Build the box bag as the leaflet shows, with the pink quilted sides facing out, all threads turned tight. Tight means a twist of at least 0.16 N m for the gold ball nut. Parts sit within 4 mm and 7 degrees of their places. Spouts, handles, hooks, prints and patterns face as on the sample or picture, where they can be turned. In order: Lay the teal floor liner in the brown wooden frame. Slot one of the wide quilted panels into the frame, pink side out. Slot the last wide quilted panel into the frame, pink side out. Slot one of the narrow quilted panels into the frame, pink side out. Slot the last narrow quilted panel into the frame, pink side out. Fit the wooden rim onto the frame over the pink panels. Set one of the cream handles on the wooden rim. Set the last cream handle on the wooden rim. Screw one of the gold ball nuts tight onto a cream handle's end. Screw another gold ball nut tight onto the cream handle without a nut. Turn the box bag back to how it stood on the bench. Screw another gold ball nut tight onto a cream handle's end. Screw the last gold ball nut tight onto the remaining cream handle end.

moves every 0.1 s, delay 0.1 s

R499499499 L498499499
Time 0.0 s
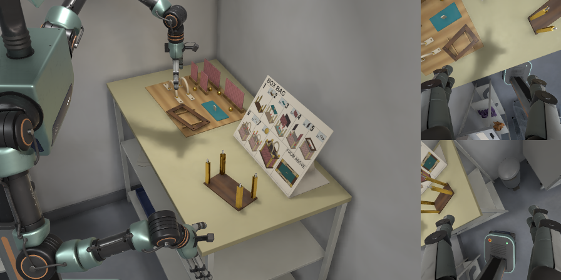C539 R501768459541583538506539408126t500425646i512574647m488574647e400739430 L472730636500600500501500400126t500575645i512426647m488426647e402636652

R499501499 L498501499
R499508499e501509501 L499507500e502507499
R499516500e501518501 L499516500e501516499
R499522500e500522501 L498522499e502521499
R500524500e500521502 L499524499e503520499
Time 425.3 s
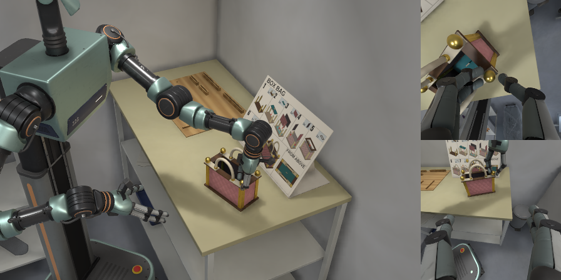C539 R459760498571550549556500417126t500425646i512574647m488574647e340743458 L533778541487598513508514401025t500522646i512479647m488480646e473720577

L499500502504448491500i500505500
L499500503502466494500t500497499i500502500m500501500
Lt500493497i500504498m500504498
Lt500489495i500507497m500507497
Lt500490496
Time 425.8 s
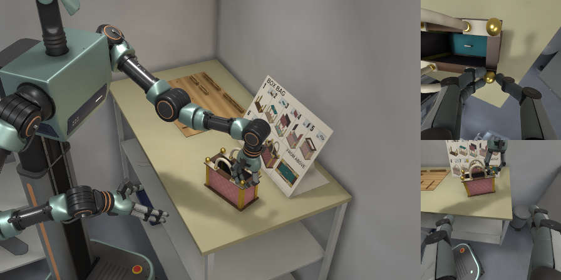C539 R459760498571550549556500417126t500425646i512574647m488574647e340743458 L534779542489599510571515431015t500516645i512484646m488484646e472723577

hold
Lt500490496i500507498m500507498
L498499501500504500500
L498499501498522502500i500508498m500508498
L498499501495543505500
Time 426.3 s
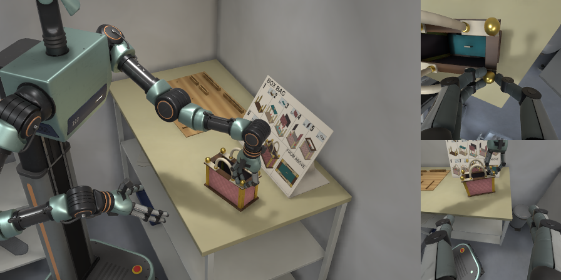C539 R459760498571550549556500417126t500425646i512574647m488574647e340743458 L534779542489599511567516427012t500514645i512485646m488485646e472723577

L498499501494554506500
L498499501493556506500
L498499502493555506500t500489496i500508497
L498499502493555506500t500491497i500506498m500506498
L498499502494556506500t500492497i500505498m500505498
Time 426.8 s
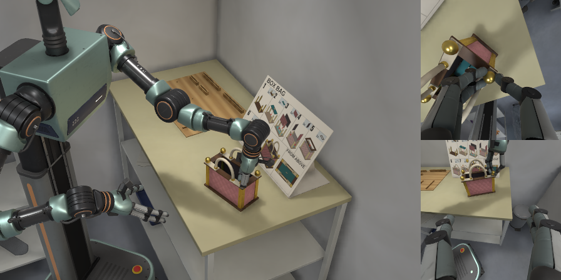C539 R459760498571550549556500417126t500425646i512574647m488574647e340743458 L533779542489599511474508404012t500515645i512486646m488486646e472724577

L498499502494555506500t500492497i500504499m500504499
L499499502493555506500t500492497i500503499
L499499502493556507500t500493497m500503499
L499499503494556506500i500502500
L499499503494557506500
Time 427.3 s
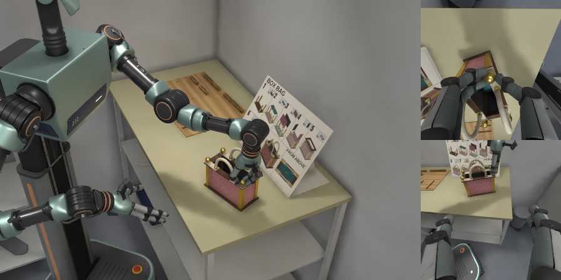C539 R459760498571550549556500417126t500425646i512574647m488574647e340743458 L533779542489599511404492472012t500515646i512486646m488486646e471725577

L499500502493557507500m500502499
L500500502493556507500t500492497i500503499m500503499
L500499502494556506500t500491497i500504499
L500499502494556506500t500490496i500505498m500504499
L500500502494555507500
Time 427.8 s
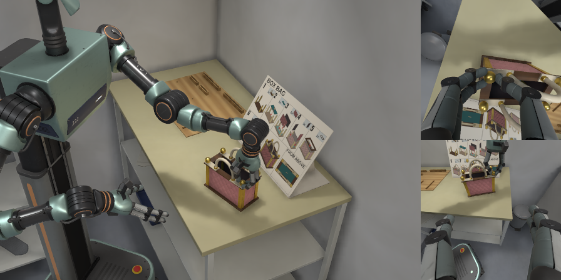C539 R459760498571550549556500417126t500425646i512574647m488574647e340743458 L533779542490599511429485568012t500515646i512486646m488486645e471725577

L500500502494556507500
L500500502493557506500
L500500501493556506500
L500500501494555506500
L500500501494555506500
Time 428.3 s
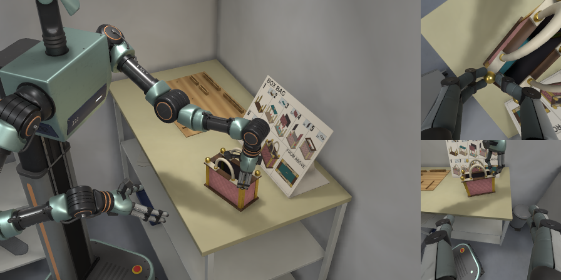C539 R459760498571550549556500417126t500425646i512574647m488574647e340743459 L533779543489599511524492597012t500515645i512486646m488486645e471725578

L500500500494555506500
L500500500494555506500
L499500500494555506500
L499500500494555506500t500492497i500505498m500504499
L499500500494556507500t500498499i500502499m500502499
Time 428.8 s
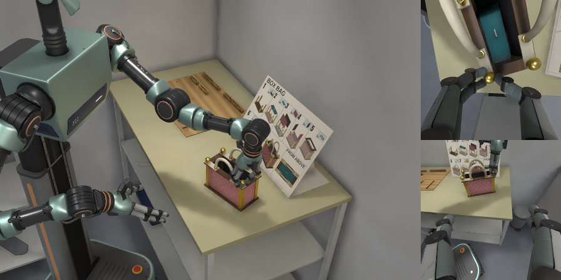C539 R459760498571550549556500417126t500425646i512574647m488574647e340743458 L534779542489599511598509519012t500514645i512485646m488486646e472724578

L498499500494551506500t500501500i500499500m500499500
L498499501496534504500t500503500i500498500m500498500
L498499501499508501500t500504500i500497500m500497500
L499498502504479498500i500497500m500497500
L500497502508457497500t500502500
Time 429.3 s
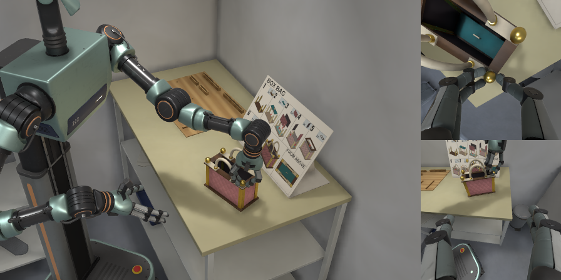C539 R459760498571550549556500417126t500425646i512574647m488574647e340743458 L533779542488599511596514475018t500518645i512482646m488483646e472723577

L500496502509446495500t500502500
L499496503508444493500t500502500i500499500m500499500
L498497503507445492500m500498500
L498497503507446492500m500498501
L498497502507445493500
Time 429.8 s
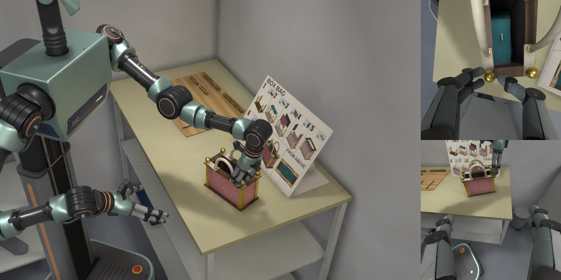C539 R459760498571550549556500417126t500425646i512574647m488574647e340743458 L534778542487598513567499575023t500521645i512480646m488480646e473721577

L498498502507444493500
L498498502507446493500
L498498502508444492500
L498498501508444492500
L498499501507445493500
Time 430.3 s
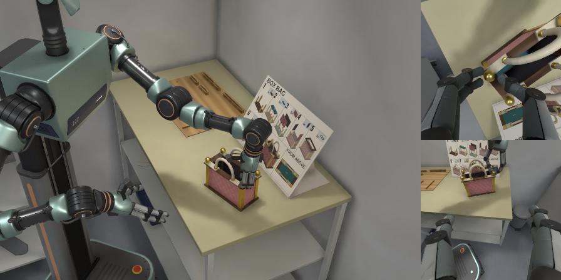C539 R459760498571550549556501417126t500425646i512574647m488574647e340743458 L533777542487598513480484597024t500521645i512480646m488479647e473721577

L498499501507445493500
L499499502508445492500
L498499501508445492500
L498499500507445493500
L499499500507444492500
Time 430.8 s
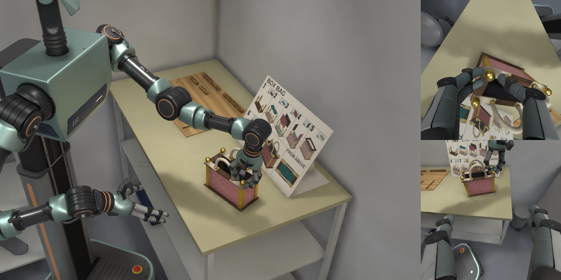C539 R459760498571550549556500417126t500425646i512574647m488574647e340743458 L533777542487598514406483531024t500521645i512480646m488479647e473721577

L499499501507444492500
L499499501507446493500
L499499501507445493500
L500500501508445492500
L499501501508445492500
